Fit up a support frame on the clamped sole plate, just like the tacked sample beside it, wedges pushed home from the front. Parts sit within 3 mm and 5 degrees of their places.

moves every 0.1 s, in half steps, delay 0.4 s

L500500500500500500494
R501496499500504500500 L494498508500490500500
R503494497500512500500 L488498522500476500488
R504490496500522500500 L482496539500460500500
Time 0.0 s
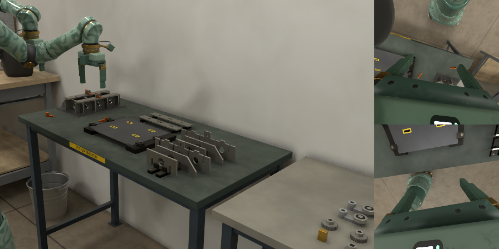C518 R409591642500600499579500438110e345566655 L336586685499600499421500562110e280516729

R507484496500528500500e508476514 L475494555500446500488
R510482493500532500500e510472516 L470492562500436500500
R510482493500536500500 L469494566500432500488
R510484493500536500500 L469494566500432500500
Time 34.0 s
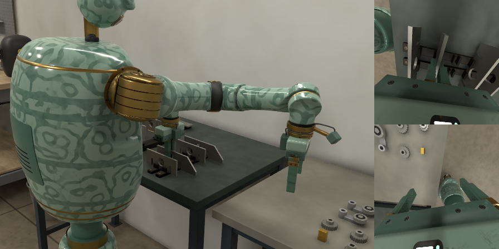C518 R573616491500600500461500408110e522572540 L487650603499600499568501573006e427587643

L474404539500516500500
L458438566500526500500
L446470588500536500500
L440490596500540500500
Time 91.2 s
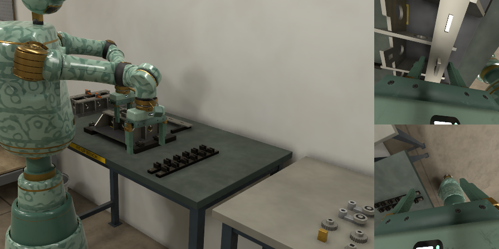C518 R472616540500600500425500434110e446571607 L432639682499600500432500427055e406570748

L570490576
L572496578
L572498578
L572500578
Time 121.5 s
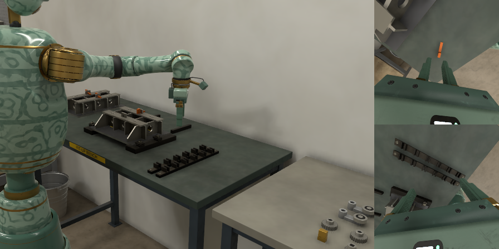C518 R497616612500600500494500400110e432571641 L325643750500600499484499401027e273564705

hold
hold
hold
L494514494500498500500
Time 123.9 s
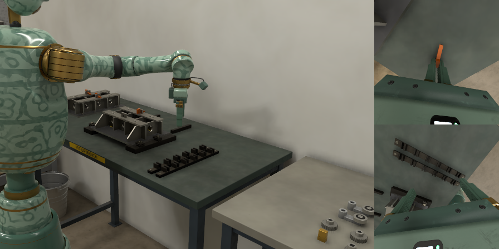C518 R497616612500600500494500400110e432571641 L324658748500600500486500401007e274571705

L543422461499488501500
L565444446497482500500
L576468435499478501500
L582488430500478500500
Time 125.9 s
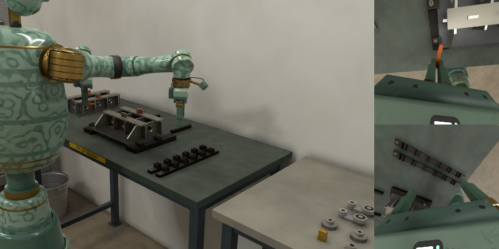C518 R497616612500600500494500400110e432572641 L390627691499600500549500413007e321567711

L571508441499480499500
L556520452499484499500
L532532472501490499500e528530471
L511536492
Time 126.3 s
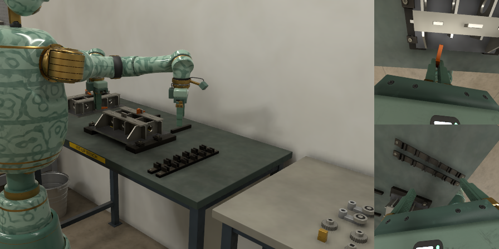C518 R497616612500600500494500400110e432572641 L408627676499600500563501423007e341569704

L506528506
L507514510
L510504510
L508500509
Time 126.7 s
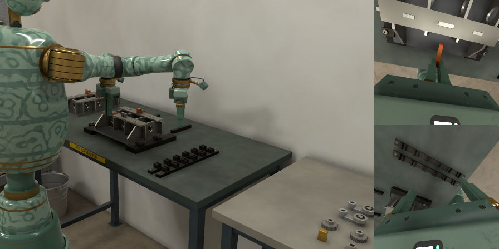C518 R497616612500600500494500400110e432571641 L420631665499600500572500431007e354573695

hold
hold
hold
hold
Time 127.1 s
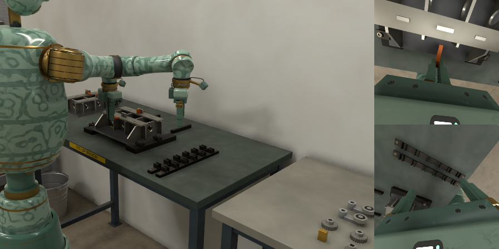C518 R497616612500600500494500400110e432571641 L421635667500600500572500431007e354576693

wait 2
L500500503
L501500504499498501500
L504498507
L505498509
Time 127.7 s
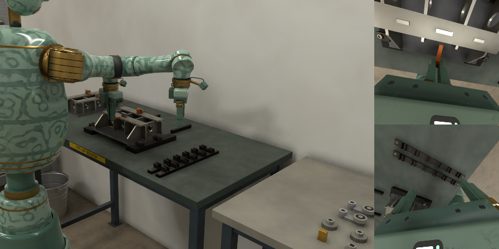C518 R497616612500600500494500400110e432571641 L422635668500600500572500431007e354575693

L507498507
L507498507
L507498507
L507500507
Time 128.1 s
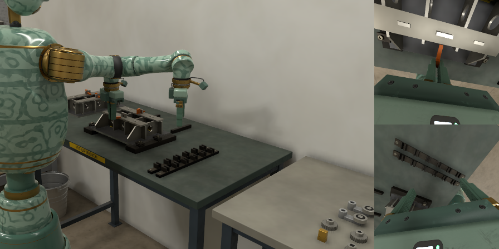C518 R497616612500600500494500400110e432571641 L423635669499600499573500431007e355575693

L507500507
L508498509
L508498509
L507500507
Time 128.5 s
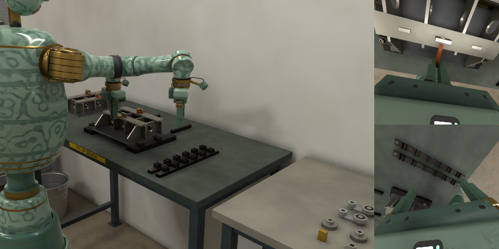C518 R497616612500600500494500400110e432571641 L424635671499600499573500431007e356575693

L507500507
L507500507
L507500507
L507500507
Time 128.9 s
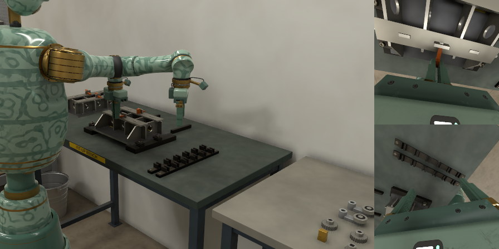C518 R497616612500600500494500400110e432571641 L426635673499600499573500431007e357574692

L507500507
L507500507
L505500509
L505500509
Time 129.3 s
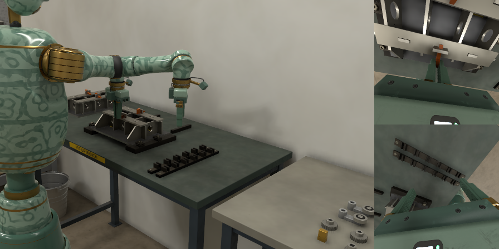C518 R497616612500600500494500400110e432571641 L428635674499600499573500431007e358574691

L508500509
L508500509
hold
hold
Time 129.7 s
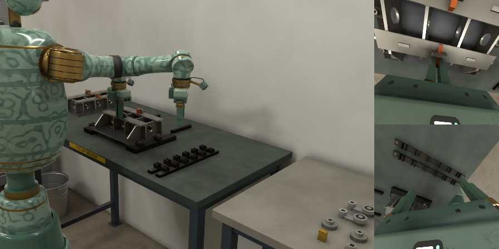C518 R497616612500600500494500400110e432571641 L429635676499600499573500431007e359574690

hold
L500500500499500499517
hold
hold
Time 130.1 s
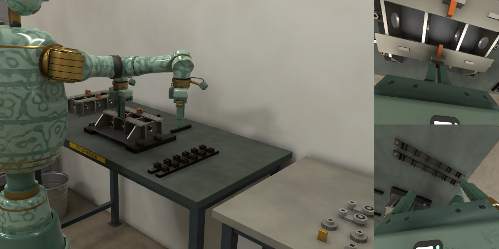C518 R497616612500600500494500400110e432571641 L431635677499600500573500431007e360574689

L499498499
L499488499
L499466499
L497442497
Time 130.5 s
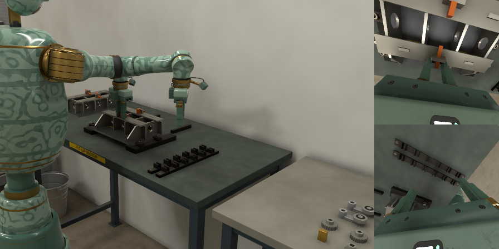C518 R497616612500600500494500400110e432571641 L431636678500600499573499431024e359574689

L492418491
L483410483
L472414471
L470428468
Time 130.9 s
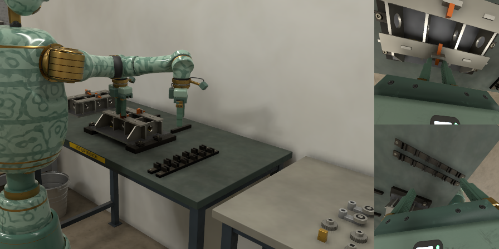C518 R497616612500600500494500400110e432571641 L431631677500600499573499431024e359572690

L475448474e490476510
L485468481e497490503
L492486491
hold
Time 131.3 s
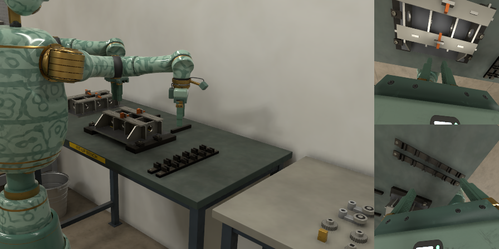C518 R497616612500600500494500400110e432571641 L427613673500600499573499431024e357562694

hold
hold
hold
hold
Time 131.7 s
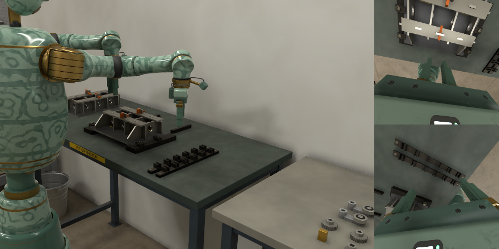C518 R497616612500600500494500400110e432571641 L424607670500600499573500432024e356558695

hold
hold
hold
hold
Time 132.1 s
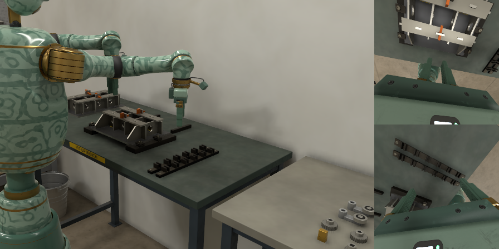C518 R497616612500600500494500400110e432571641 L424607670500600499573500431024e356558695

hold
hold
hold
hold
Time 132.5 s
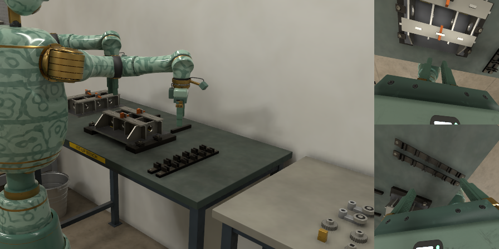C518 R497616612500600500494500400110e432571641 L424607670500600499573500431024e356558695

done
